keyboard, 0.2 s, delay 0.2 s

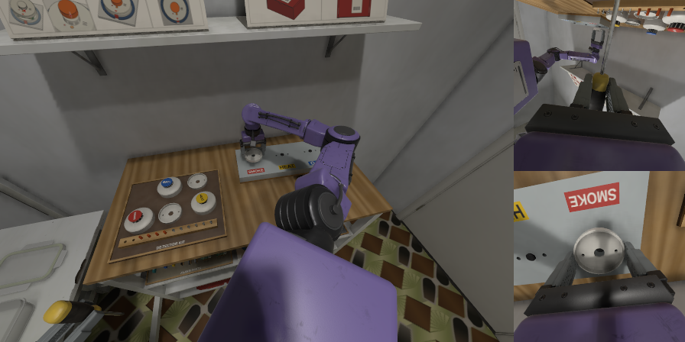R -18 567 604, 0 100 0, -98 0 -22, 86. L -344 453 10, 46 6 89, -89 0 46, 29. Base. Head -62 49. Camera 647, 0 76 66, 100 0 0

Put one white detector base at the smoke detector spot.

R> f7 x10 L> x29
